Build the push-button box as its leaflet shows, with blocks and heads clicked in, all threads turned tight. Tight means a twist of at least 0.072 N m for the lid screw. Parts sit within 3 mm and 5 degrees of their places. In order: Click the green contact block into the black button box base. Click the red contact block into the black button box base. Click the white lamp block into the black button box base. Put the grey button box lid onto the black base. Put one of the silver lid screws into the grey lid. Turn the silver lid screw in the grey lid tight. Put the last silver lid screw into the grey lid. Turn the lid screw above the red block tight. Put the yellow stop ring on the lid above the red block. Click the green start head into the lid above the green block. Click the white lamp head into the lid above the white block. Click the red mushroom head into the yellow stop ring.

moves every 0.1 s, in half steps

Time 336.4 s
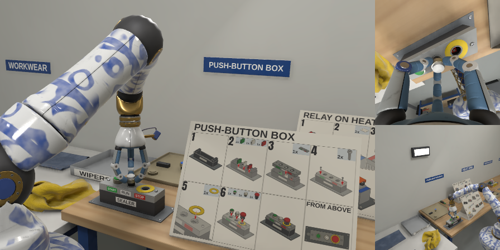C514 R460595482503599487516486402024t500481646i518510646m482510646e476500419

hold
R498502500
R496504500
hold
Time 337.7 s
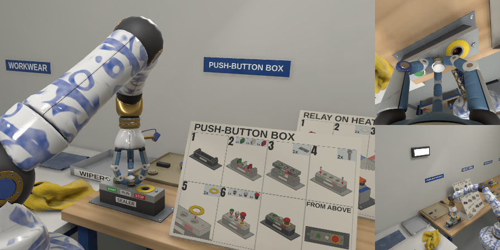C514 R460596482503599487516486402024t500481646i519510646m483511646e476500419

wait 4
Rt500505498i492496497m507496497
Rt500501500i499500500m501500500
Rt500499500i501500500m499500500
R498498500t500499500i501501500m499501500
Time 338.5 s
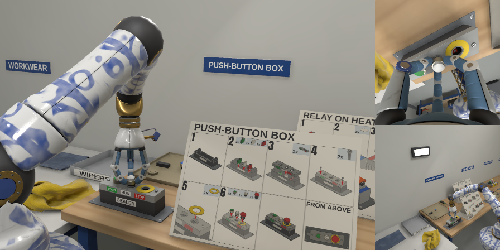C514 R460596482503599487516486402027t500480647i520511647m482511647e476500419

Rt500498499i501501499m498501499
Rt500497499i502501499
Rt500493500i505503499m494503500
Ri505504500
Rt500495501i503502501
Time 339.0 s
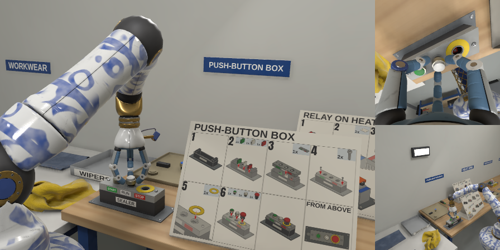C514 R460596482503599487516486402038t500474646i525513646m477514646e476500419

hold
hold
Ri499500500
Rm499500500
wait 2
R500496498512498501500
R502492496524496502500
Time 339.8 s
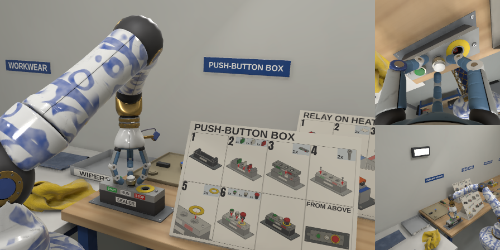C514 R460596483502599489517489402042t500471647i525514647m475515646e477499418

R502492494520496503500
hold
hold
hold
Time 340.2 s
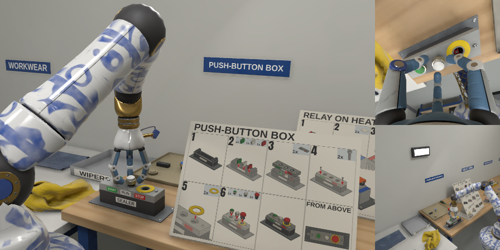C514 R460595482501600498519498402042t500471647i525514647m475515646e478495413

R502502498
R504504500t500503500i497499500m502499500
Rt500505500i495497500m504498500
Rt500505500
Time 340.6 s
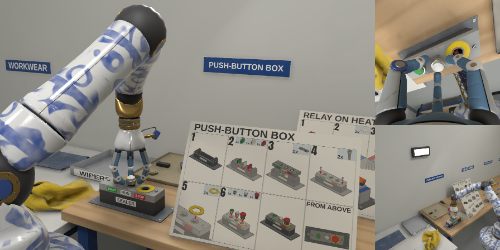C514 R461596482501600498519498402038t500474647i523513647m476514646e478496413

Rt500505500i495497500m504498500
Rt500505500i495497500m504498500
Rt500505500i495497500m504498500
Rt500505500i498499500m504498500
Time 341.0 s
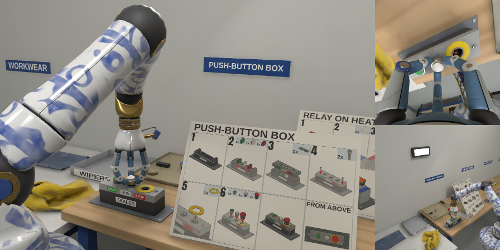C514 R461596482501600498518498402027t500480647i518511647m481511647e478496413

Rt500500499i500500499m501499500
Rt500513494i483490491m515491493
Rt500524486i470482479m528484481
Rt500524487i470483479m528484481
Ri471483480
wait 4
R498496498
hold
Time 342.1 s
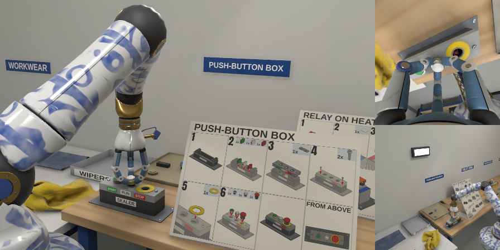C514 R461596482501600498518498402022t500482646i516509646m483510646e478496413

hold
R498504500t500529482i465480471m534480472
R498512500t500535475i458476460m541477461
R500518498t500537472i456475455m542475457
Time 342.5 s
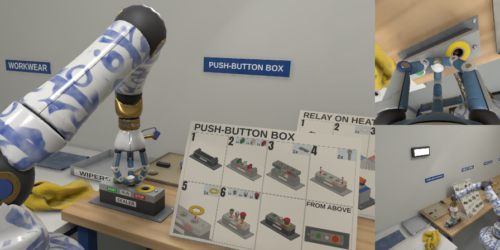C514 R460596482502600499518498402022t500483645i516509646m483510645e478496414

R500522498i456475456
R500528498500500502500t500536474
R500532498
hold
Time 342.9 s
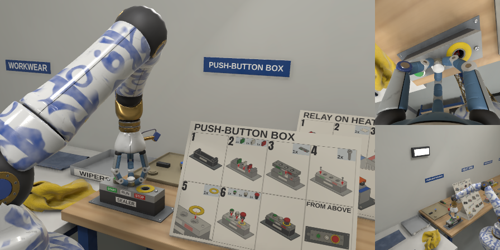C514 R461597482501600500518499402021t500483645i517509646m484511645e479496414

Rt500536474m541475460
hold
hold
R498514498
R498508498
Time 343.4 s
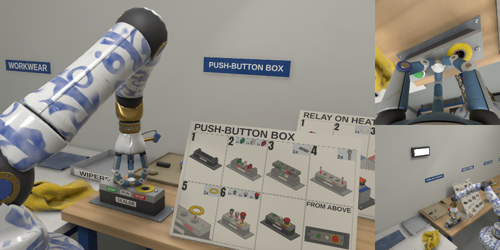C514 R461598482501600499518499402021t500483645i518508646m485511644e479497414

R498500498
R498496496
R498496498
R498496498
hold
hold
R498494498
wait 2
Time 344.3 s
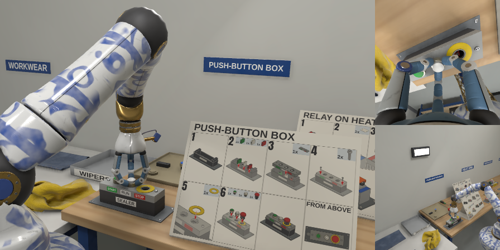C514 R461598482501600499518499402021t500483645i517508646m485511644e479496414

R500498498
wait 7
Rt500528483i464481472m532480475
Rt500509496i488493494m511493495
Rt500499500i500500501m500500501
R500500500t500499500i501501500m499501500
Rt500499499m499501499
Rt500499499i501501499m499501499
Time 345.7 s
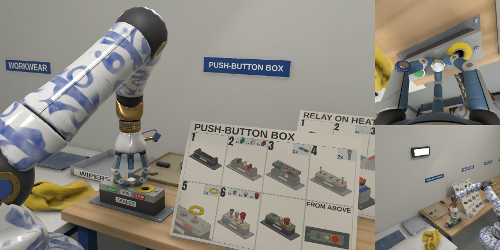C514 R461598482501600499518499402027t500479646i520509647m482512645e479496414

Rt500498499i502501499m498501499
Rt500498500m498501500
R500494500i501501500
R500472498t500498501i501502500m499500501
R498446498t500497501m498500501
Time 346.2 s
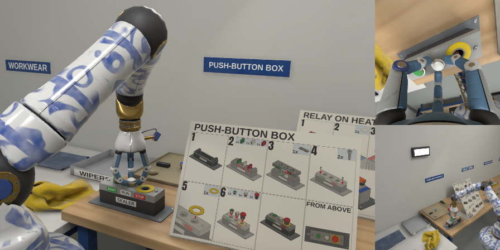C514 R461596482501600499519499402031t500477645i522511646m480513645e479495413

R498424498i501502501
R500416498t500495500i503503500m495501501
R500426500t500490500i508505500m491504501
R500446500t500489500i509506500m490505501
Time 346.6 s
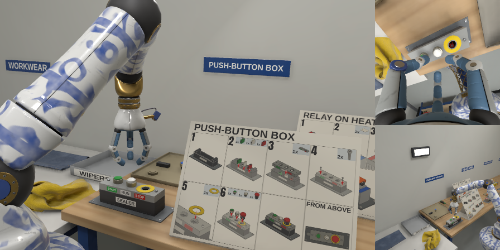C514 R460580482501600499518499402041t500471646i525514646m476514646e476489408

R500474500
R500492500
Ri502501500m498501500
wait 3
R502500500
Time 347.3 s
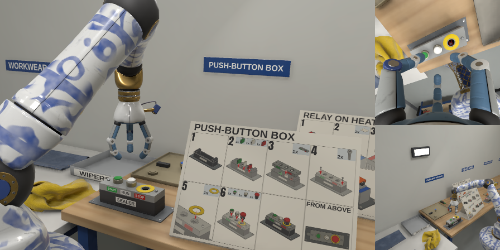C514 R460576482501600499518499402058t500463646i532518646m468518647e476488407

hold
hold
R500500500
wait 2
R500502500
R504504502502500498500
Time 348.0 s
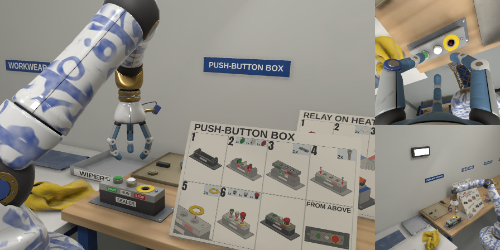C514 R461577482501600499518499402058t500463646i532518646m468518647e476488407

R510508505506500494500
R517514509507500489500e486490501
R523518512511500487500e480486501
R529522516515498483500e478484498
